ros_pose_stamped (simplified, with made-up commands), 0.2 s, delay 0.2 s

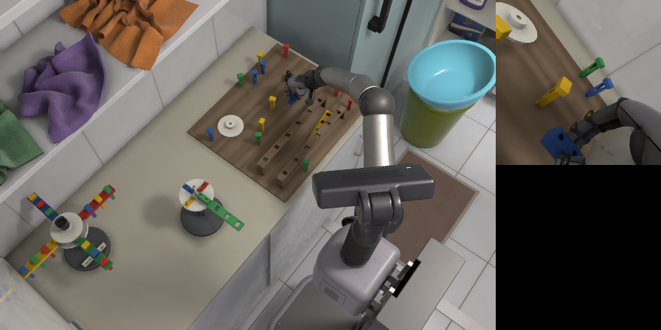R 552 -453 854, 0 0 -100, 100 7 0, 10, tips 13 28 105, 19 50 105, 7 50 105, -8 34 50. Base. Camera -24 414 2282, 33 -34 -88, -77 -64 -4
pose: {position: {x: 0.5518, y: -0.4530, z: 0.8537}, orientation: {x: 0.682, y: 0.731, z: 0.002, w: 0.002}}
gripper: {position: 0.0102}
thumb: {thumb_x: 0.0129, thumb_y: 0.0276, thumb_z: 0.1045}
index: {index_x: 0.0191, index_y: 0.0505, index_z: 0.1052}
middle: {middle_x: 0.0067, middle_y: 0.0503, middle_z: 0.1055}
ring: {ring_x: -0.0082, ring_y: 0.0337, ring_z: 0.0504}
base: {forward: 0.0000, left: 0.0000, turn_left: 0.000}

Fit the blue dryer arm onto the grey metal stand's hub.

pose: {position: {x: 0.5555, y: -0.3070, z: 0.8990}, orientation: {x: 0.514, y: 0.858, z: 0.000, w: 0.004}}
gripper: {position: 0.0000}
thumb: {thumb_x: 0.0158, thumb_y: 0.0546, thumb_z: 0.0925}
index: {index_x: 0.0178, index_y: 0.0380, index_z: 0.1003}
middle: {middle_x: 0.0047, middle_y: 0.0365, middle_z: 0.0984}
ring: {ring_x: -0.0082, ring_y: 0.0342, ring_z: 0.0482}
base: {forward: 0.0000, left: -0.0002, turn_left: 0.000}
